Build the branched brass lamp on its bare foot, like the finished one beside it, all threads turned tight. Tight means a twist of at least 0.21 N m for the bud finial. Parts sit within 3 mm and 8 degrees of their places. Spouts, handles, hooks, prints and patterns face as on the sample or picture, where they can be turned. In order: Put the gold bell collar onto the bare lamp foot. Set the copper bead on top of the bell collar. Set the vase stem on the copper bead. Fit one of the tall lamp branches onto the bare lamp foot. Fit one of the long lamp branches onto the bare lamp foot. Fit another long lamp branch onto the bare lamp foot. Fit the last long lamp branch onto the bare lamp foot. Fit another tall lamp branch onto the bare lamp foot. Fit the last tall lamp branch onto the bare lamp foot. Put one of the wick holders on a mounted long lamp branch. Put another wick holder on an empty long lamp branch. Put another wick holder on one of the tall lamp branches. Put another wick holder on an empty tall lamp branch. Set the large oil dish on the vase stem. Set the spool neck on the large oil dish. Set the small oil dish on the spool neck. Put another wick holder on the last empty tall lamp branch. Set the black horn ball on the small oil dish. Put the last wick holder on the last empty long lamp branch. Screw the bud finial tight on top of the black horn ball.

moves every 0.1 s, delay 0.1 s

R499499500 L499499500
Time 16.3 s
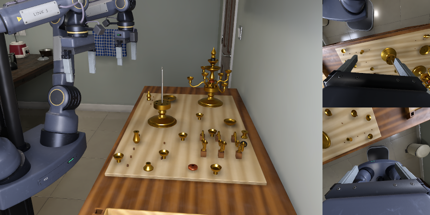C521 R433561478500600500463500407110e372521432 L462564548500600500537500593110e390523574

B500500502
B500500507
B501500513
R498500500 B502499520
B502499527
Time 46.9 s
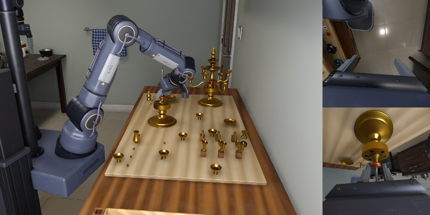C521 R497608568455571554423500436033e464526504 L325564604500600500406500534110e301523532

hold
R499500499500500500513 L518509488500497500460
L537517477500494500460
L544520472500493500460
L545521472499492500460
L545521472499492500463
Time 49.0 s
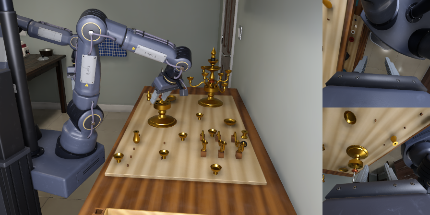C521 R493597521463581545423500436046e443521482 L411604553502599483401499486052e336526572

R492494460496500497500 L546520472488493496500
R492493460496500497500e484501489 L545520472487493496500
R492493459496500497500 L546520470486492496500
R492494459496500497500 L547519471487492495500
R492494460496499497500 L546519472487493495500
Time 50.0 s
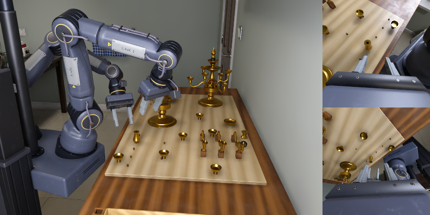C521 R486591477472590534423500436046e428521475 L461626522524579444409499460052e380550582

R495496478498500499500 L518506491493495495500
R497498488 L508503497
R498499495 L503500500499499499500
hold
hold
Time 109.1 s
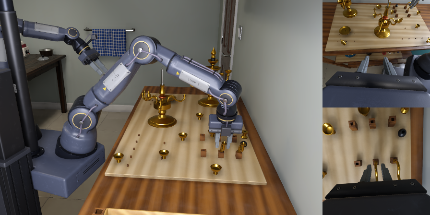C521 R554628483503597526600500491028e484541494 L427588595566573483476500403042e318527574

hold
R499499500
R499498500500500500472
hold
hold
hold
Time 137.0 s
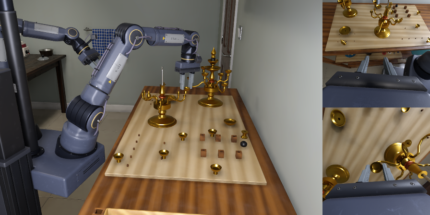C521 R526602578496600498414495449036e467534531 L427588596566573483476500403042e318527573

R497504502
R498505500
R499505499
R499505499
R499504499
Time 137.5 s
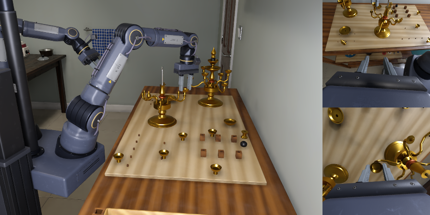C521 R525604579496600498414495449036e466535532 L427588596566573483476500403042e318527573

hold
R499500499
hold
hold
R499499499500500500514
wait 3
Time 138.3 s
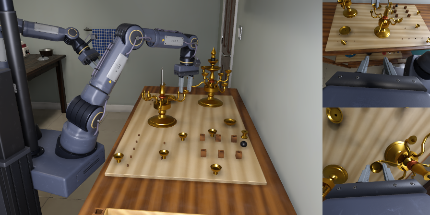C521 R525606579496600498414495449036e467535532 L427588596566573483476500403042e318527573

hold
hold
R499497499
R501488497500499500500
R504480492500498500500
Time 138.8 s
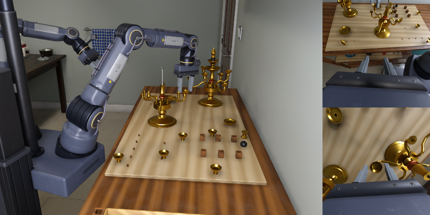C521 R526606579496600498414495449050e467535532 L427588596566573483476500403042e318527573

R510488480501495500500
R516502469501491499510
R519511461500489499500
R518515458500489499500
R511517456500489499500
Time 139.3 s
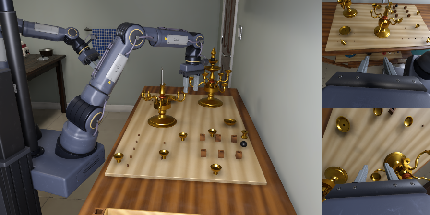C521 R532603567497600498421496439050e468533526 L427588595566573483475500403042e318527573

R503518453500488499500
R497519452501488499500
R494519454501488499500
R488518457500488499500
R482517459500488499500
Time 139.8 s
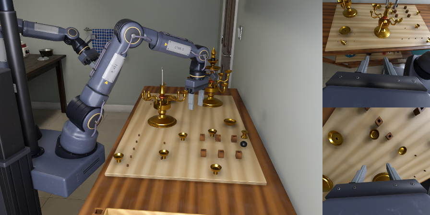C521 R535614542499600499436498423060e467529514 L427588595566573483475500403042e318527574

R475516461500488500500
R472515465501488500500
R476512472501489499500
R481508479500491499500
R488504487500494500500
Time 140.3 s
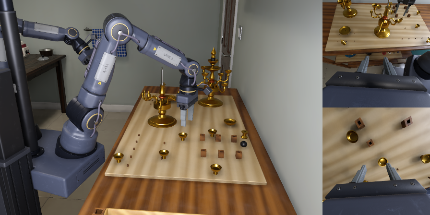C521 R523623523500600500455500411060e460524500 L427588595566573483475500403042e318527574

R494502493500497500500
hold
hold
hold
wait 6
R498511499
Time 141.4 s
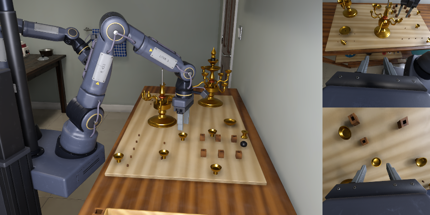C521 R520624520500600500460500408060e458524497 L427588596566573483476500403042e318527574

R498522499
R499524500
R499518500
R499510499
R499503499
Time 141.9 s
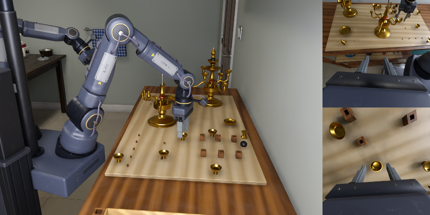C521 R520634520500600500460500408060e462525502 L427588596566573483476500403042e318527574

R499500499
R499500499500500500460
R499499500500500500460
R499499500500500500460
hold
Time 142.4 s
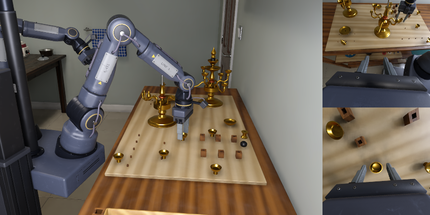C521 R520635520500600500460500408060e462526502 L427588596566573483476500403042e318527574

R499499499500500500460
R499499499500500500490
R499497499500500500490
R497486501500500500490
R494474503
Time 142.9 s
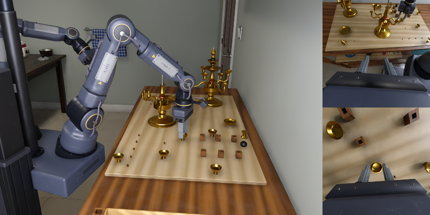C521 R520635520500600500460500408036e462526502 L427588596566573483476500403042e318527574

R486467509501500500500
R479464514
R473463518501500500500
R471463520502500500500
R471464520502500500500
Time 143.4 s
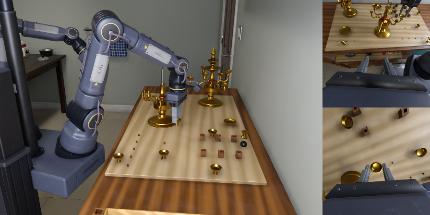C521 R512618525500600501460501408036e452522490 L427588595566573483475500403042e318527574

R473467518502500500500
R478473514
R484480510
R490488507501499500500
R495494503
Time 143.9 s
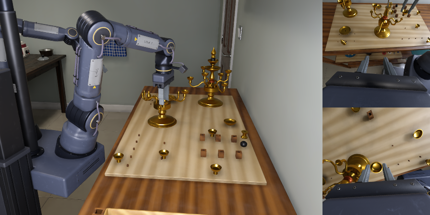C521 R500602534501600503460503408036e446523478 L427588596566573483475500403042e318527574

hold
hold
R499499499
hold
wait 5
R495500501
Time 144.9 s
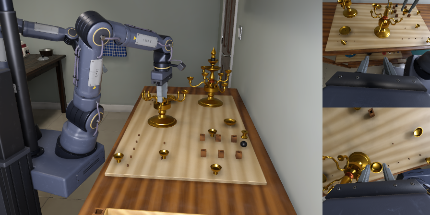C521 R499601535501600504461504408036e446523478 L427588596566573483476500403042e318527574

R492501503
R492501503
R494502502
R496503500
R498504499
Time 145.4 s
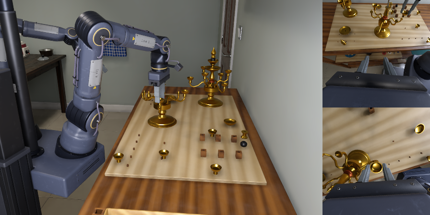C521 R496602536501600504461504408036e445523477 L427588596566573483476500403042e318527574

R499504499
R499505500
R499505500
R499505499
R499503499
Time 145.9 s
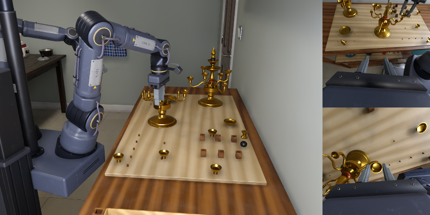C521 R496605537501600504461504408036e446523478 L427588596566573483476500403042e318527574

R499501499
R499500499
hold
hold
R499500499500500500514
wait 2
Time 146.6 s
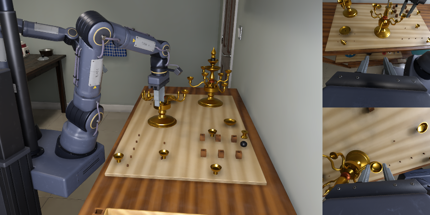C521 R496606537501600504461504408036e446523478 L427588596566573483476500403042e318527574

hold
hold
hold
R501493497500501500500
R504483494500502500500
R511484486500505500500
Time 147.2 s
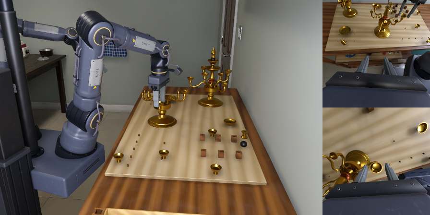C521 R496605536501600504460504408050e446523478 L427588596566573483476500403042e318527574

R520497475500509500500
R526510466499512500510
R526517461499513500500
R520521457499513500500
R512522452499514500500
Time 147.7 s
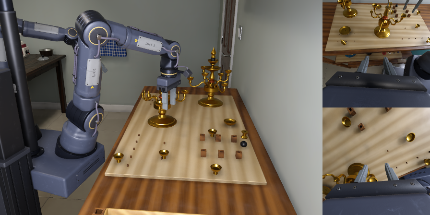C521 R507606523501600503445503416050e445522479 L427588596566573483476500403042e318527574

R503522452499514500500
R497521452499513500500
R490520454499513500500
R481519455499514500500
R477516462499513500500
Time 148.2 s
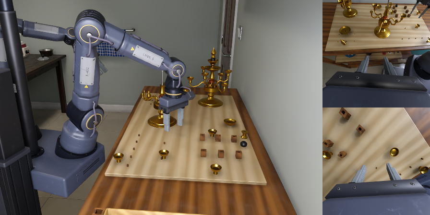C521 R509618497500600501426501433060e442522479 L427588596566573483475500403042e318527574

R479513470499512500500
R486509479499510500500
R492504489499506501500
R496501495
R498500498500501500500
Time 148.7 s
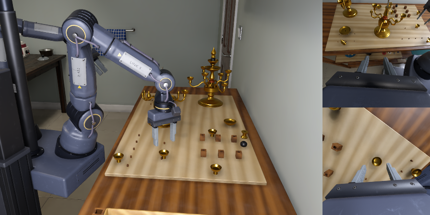C521 R500624483500600500414500449060e436521476 L427588595566573483476500403042e318527574

hold
hold
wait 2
R500500500
hold
hold
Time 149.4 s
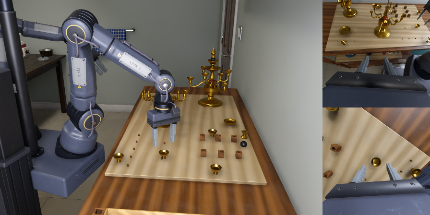C521 R500624483500600500414500449060e436521476 L427588595566573483476500403042e318527574

R499499500
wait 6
R499511499
R499523499
R500524500
R500518500
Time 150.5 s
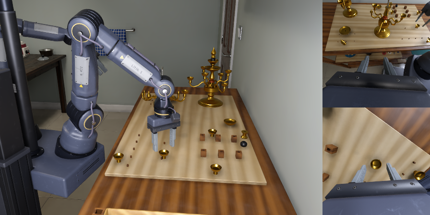C521 R500632483500600500414500449060e442521480 L427588596566573483476500403042e318527574

R499510499
R499504499
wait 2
R499499500500500500460
R499499499500500500460
R499499499500500500460
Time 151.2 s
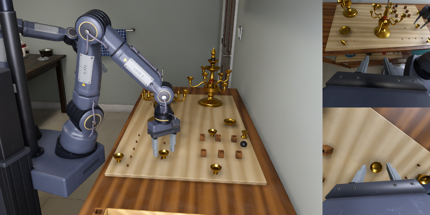C521 R500635483500600500414500449060e444521482 L427588595566573483476500403042e318527574

hold
R500500500500500500460
R500500500500500500462
hold
hold
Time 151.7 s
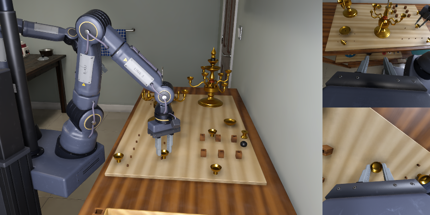C521 R500635483500600500414500449034e444521483 L427588596566573483476500403042e318527574

R499498500
R500487503
R502475509
R505469522
R508470535
R511473542501500501500
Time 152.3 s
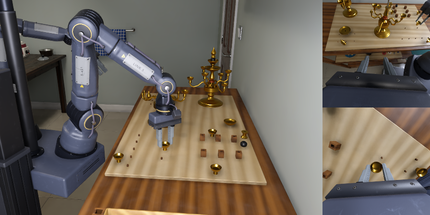C521 R502626488500600500414500449034e439521478 L427588595566573483476500403042e318527574

R513473546
R513473547
R513472548501500501500
R512473548
R512473548
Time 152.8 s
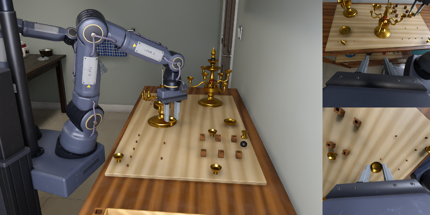C521 R508611513498600500414499449034e444522481 L427588596566573483476500403042e318527574

R512473547501500500500
R512473545
R512474545501500501500
R511475543
R508480534
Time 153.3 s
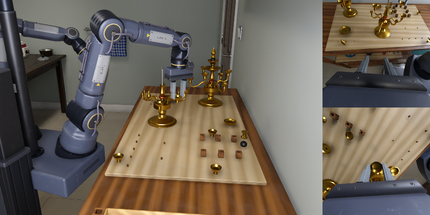C521 R515597538497600501414498450034e454523493 L427588596566573484476500403042e318527574

R506485524501499500500
R503491514
R501495506
hold
hold
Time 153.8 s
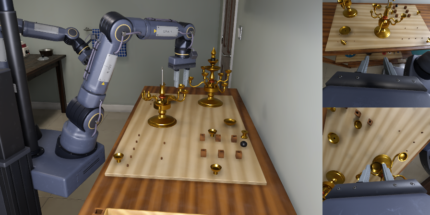C521 R518590551496600502414498449034e459524501 L427588596566573483476500403042e318527574

hold
hold
hold
R499499498
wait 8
R496499503
R494499507
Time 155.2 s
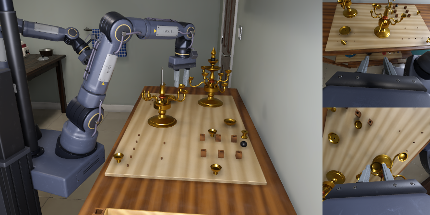C521 R519590550496600502414498449034e459524501 L427588596566573483476500403042e318527574

R494501507
R496502504
R497503502
R498505500
R498506499
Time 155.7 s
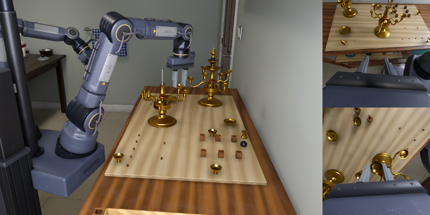C521 R517592553497600502414498449034e459524501 L427588596566573483476500403042e318527574

R499505499
R499503500
hold
R499500499
hold
hold
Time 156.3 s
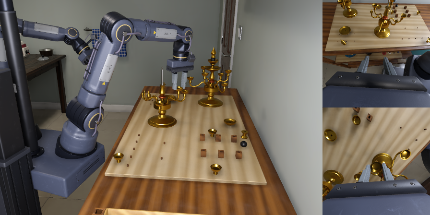C521 R517594553496600502414498449034e459524502 L427588596566573483476500403042e318527574

R498500499500500500516
hold
hold
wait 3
R500493497500501500500
R501484493500502500500
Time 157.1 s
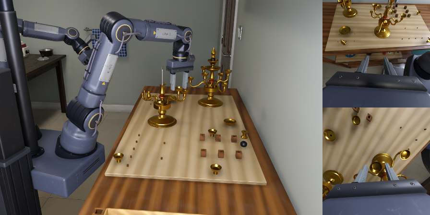C521 R516595553496600502414498449050e459524502 L427588596566573483476500403042e318527574

R503487484500505500500
R505502472500508499500
R508517463500511499510
R512525460499513499500
R518530464499514499500
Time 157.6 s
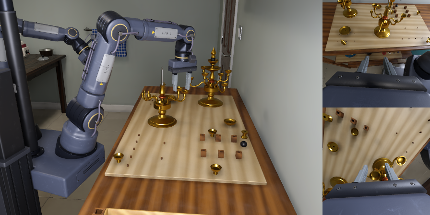C521 R519594542497600503409499459050e457523497 L427588595566573483475500403042e318527574

R525533470499514499500
R531533476499514500500
R535532481499514499500
R537531488499514499500
R538528497499514499500
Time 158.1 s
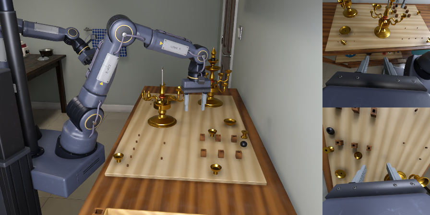C521 R534612528498600501401499484060e465527503 L427588596566573483476500403042e318527574

R536524503499513499500
R529518504499512499500
R520511503500509499500
R510505502500505499500
R503501500500502499500
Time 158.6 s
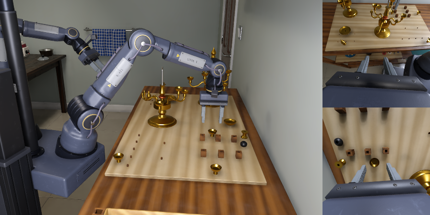C521 R551624528499600500400499507060e479538515 L427588596566573483476500403042e318527574

R500500500500501499500
hold
R499499500
hold
hold
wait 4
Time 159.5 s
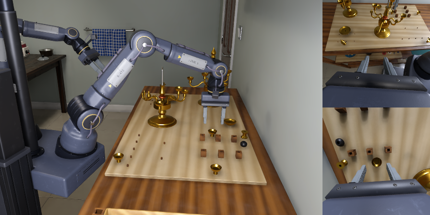C521 R553624529500600500400500509060e480539515 L427588596566573483476500403042e318527574

R498511500
R498522500
R498523500
R498516500
R498510499
